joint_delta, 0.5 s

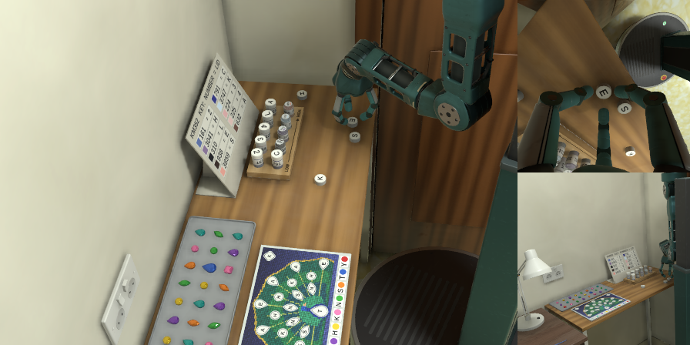R joints 17 -12 104 -21 -58 -145, 347 -118 36, 0 0 -100, -69 72 0, 38, tips 0 -27 152, 24 14 152, -24 14 152. Torso joints 778. Base. Camera -205 1067 1258, 40 -55 -74, -86 -51 -9

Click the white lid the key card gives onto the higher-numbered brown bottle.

R499506445486545517485t500509500i493496500m507496500
